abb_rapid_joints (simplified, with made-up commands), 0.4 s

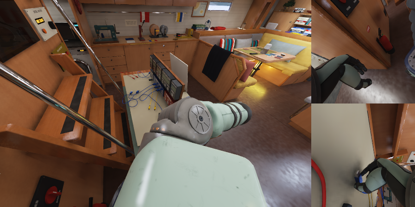R joints -59 46 15 104 47 -4 -37, 107 -593 846, 17 -57 -81, 96 28 0, 13, tips 13 21 104, 13 57 105, 5 37 62. L joints -26 32 -26 73 15 2 10, 134 340 609, 0 -1 -100, -99 17 -1, 22, tips 12 -22 104, 18 -57 105, 4 -57 105. Torso joints 352. Base. Head -73 44. Camera 29 -80 1486, 19 -69 -70, -96 -29 3
T_ROB_R: MoveAbsJ [-58.6,45.7,14.7,103.8,46.7,-3.9,-37.0], v10, fine, tool0;
T_ROB_R: g_MoveTo 13.5;
T_ROB_R: Set_thumb [12.5,21.1,104.3];
T_ROB_R: Set_index [13.0,57.4,105.4];
T_ROB_R: Set_middle [5.3,36.8,62.5];
T_ROB_L: MoveAbsJ [-26.1,32.0,-26.1,72.6,15.1,2.4,9.7], v10, fine, tool0;
T_ROB_L: g_MoveTo 22.4;
T_ROB_L: Set_thumb [12.3,-21.8,104.2];
T_ROB_L: Set_index [17.7,-56.8,105.1];
T_ROB_L: Set_middle [3.5,-56.9,105.5];
Set_torso [351.7];
Set_base [0.0,0.0,0.0];
Set_head [-73.1,44.2];

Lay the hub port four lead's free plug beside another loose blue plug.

T_ROB_R: MoveAbsJ [-58.1,46.3,13.7,102.7,46.5,-2.7,-37.2], v20, fine, tool0;
T_ROB_R: g_MoveTo 13.4;
T_ROB_R: Set_thumb [12.4,21.2,104.3];
T_ROB_R: Set_index [12.9,57.5,105.4];
T_ROB_R: Set_middle [5.3,36.9,62.6];
T_ROB_L: MoveAbsJ [-26.2,32.0,-26.1,72.7,15.0,2.3,9.7], v10, fine, tool0;
T_ROB_L: g_MoveTo 22.9;
T_ROB_L: Set_thumb [12.4,-21.7,104.2];
T_ROB_L: Set_index [17.7,-57.6,105.3];
Set_base [0.1,0.0,0.0];
Set_head [-73.1,44.1];
